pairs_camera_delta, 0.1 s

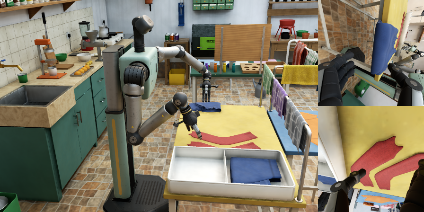R 217 162 1673, 45 85 29, -17 -24 96, 106, tips 0 -21 144, 23 103 128, 0 103 129, -23 104 128. L 374 -73 2421, -12 80 -58, -11 -59 -80, 82, tips 0 51 145, 23 -49 147, 0 -49 147, -23 -49 147. Base. Camera 869, -4 -93 -37

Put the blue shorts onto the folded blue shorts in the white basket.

R: position x=+1 y=+0 z=+0 grip=+1 thumb thumb_x=+0 thumb_y=+0 thumb_z=+1 index index_x=+0 index_y=-1 index_z=+1 middle middle_x=+0 middle_y=+3 middle_z=-3 ring ring_x=+0 ring_y=+0 ring_z=+1 | L: position x=-2 y=+14 z=-9 rotation rx=-4.0 ry=-0.1 rz=+0.7 grip=+3 thumb thumb_x=+0 thumb_y=+2 thumb_z=+0 index index_x=+0 index_y=-2 index_z=+0 middle middle_x=+0 middle_y=-2 middle_z=+0 ring ring_x=+0 ring_y=-3 ring_z=+0 | base forward=+0 left=+0 turn_left=+0.0
